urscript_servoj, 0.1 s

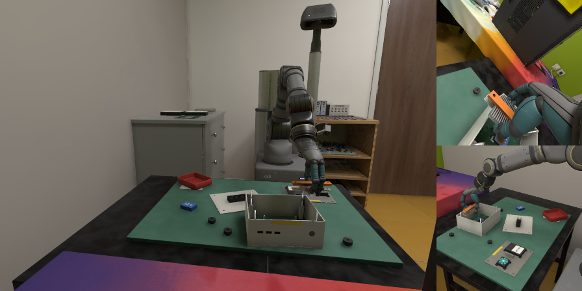R joints -12 26 -11 88 15 30 -15, 604 54 793, 0 0 -100, 99 14 0, 41, tips 12 13 105, 20 66 105, 5 66 105. Torso joints 337. Base. Camera 1182 -65 1010, -96 -19 -21, -20 98 0
servoj([-0.2100, 0.4579, -0.1914, 1.5438, 0.2562, 0.5149, -0.2538])
rq_move(125)
set_thumb([0.012, 0.013, 0.105])
set_index([0.020, 0.066, 0.105])
set_middle([0.005, 0.066, 0.105])
set_torso([0.337])
set_base([0.000, 0.000, 0.0000])

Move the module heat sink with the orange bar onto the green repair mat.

servoj([-0.3596, 0.4504, -0.2403, 1.6022, 0.1784, 0.4612, -0.0941])
rq_move(172)
set_thumb([0.014, 0.032, 0.101])
set_index([0.019, 0.055, 0.103])
set_middle([0.005, 0.056, 0.103])
set_base([0.000, 0.000, 0.0001])
